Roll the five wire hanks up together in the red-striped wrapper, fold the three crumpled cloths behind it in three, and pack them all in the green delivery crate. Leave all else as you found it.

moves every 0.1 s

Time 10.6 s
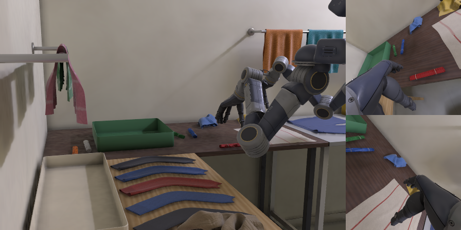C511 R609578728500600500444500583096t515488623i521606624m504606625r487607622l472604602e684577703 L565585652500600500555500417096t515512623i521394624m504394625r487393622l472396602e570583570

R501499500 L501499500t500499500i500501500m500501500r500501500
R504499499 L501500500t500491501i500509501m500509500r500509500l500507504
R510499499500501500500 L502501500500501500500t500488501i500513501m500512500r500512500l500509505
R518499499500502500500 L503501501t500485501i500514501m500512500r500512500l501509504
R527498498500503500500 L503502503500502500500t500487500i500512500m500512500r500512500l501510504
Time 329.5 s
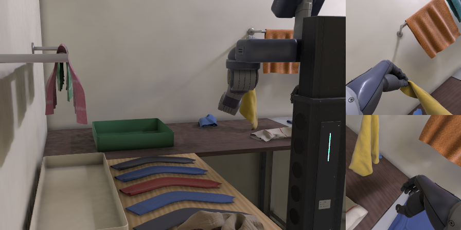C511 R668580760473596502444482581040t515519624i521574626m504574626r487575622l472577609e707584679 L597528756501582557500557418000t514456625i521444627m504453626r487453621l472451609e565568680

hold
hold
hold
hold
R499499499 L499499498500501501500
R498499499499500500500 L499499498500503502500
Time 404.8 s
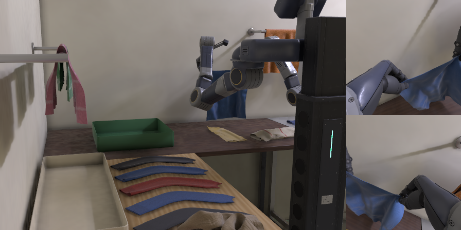C511 R598539779464591518475472593000t515541624i519551626m504544624r487547622l473549609e656564717 L552539766523592533524528407000t515462625i521448626m504449626r488453622l472451610e535563681

R529498493 L529497493
R529497493 L529498493
R528497492 L528497493
R528498492 L527497493
R528498491 L528498492
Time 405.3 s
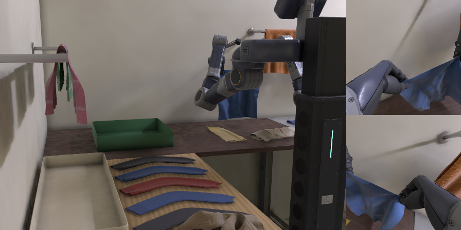C511 R613538776464591518475472593000t515541624i519551626m504544624r487547622l473549609e664568717 L567538763523592533524527407000t515462625i521448626m504449626r488453622l472451610e540564684

R527498490 L527499490
R525499487 L525499487
R523500484 L522500483
R520500481 L520501481e503503500
R519501479 L519501479500500499500
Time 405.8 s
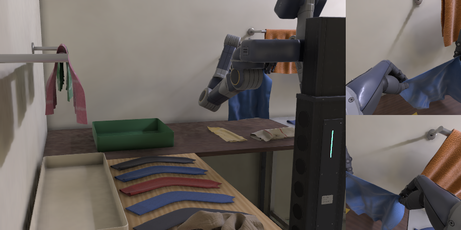C511 R627538769464591518475472593000t515541624i519551626m504544624r487547622l473549609e670571715 L580539756523592533524527407000t515462625i521448626m504449626r488453622l472451610e544565685

R518502477 L518501477
R519502477 L518502477500500500500
R518502478 L517502478
R516503480499500500500 L516503480
R515504482e514506496 L514504483
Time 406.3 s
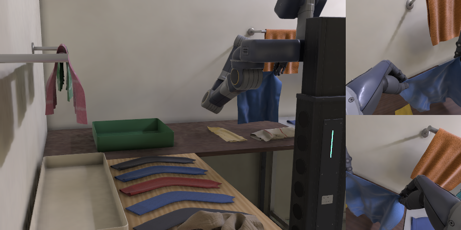C511 R636540758464591518475472593000t515541624i519551626m504544624r487547622l473549609e674576713 L589540746523591533525528407000t515462625i521448626m504449626r488453622l472451610e548567686

R511506487498500500500e516505495 L510507488498500500500
R507508493498500499500e514505495 L507509493498500499500
R502511499497500499500e513505495 L502511499497500499500
R499513504497500499500e513505495 L499512504497500499500
R498513507497500499500e508505495 L498513507497500499500
